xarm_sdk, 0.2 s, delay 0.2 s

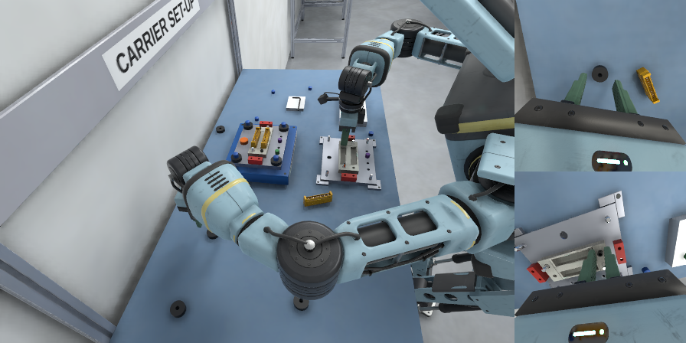R 433 -27 46, 1 0 -100, 34 -94 0, 16. L 590 458 50, 0 0 -100, -91 -40 0, 48. Base. Camera 195 707 670, 46 -53 -71, -81 -58 -9
right.set_servo_cartesian([432.7, -26.7, 45.8, -179.9, -0.7, 20.1])
right.set_gripper_position(121)
left.set_servo_cartesian([589.9, 458.4, 50.3, 179.9, -0.2, -66.2])
left.set_gripper_position(368)
base.move(0.0, 0.0, 0.0)

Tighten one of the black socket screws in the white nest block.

right.set_servo_cartesian([432.9, -26.7, 45.5, -180.6, -0.2, 71.5])
left.set_servo_cartesian([590.0, 458.4, 50.2, 179.9, -0.1, -66.2])
